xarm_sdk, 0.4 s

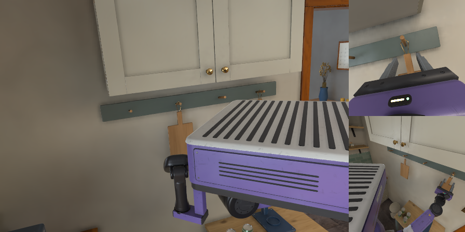R 331 -755 1532, 67 -67 31, -71 -71 -1, 60. Camera 97 776 1888, 48 -84 -26, -88 -47 -9
arm.set_servo_cartesian([330.8, -755.0, 1532.4, -1.0, -72.1, 136.0])
arm.set_gripper_position(460)

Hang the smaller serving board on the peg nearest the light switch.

arm.set_servo_cartesian([293.0, -716.2, 1539.5, -0.8, -72.1, 136.0])
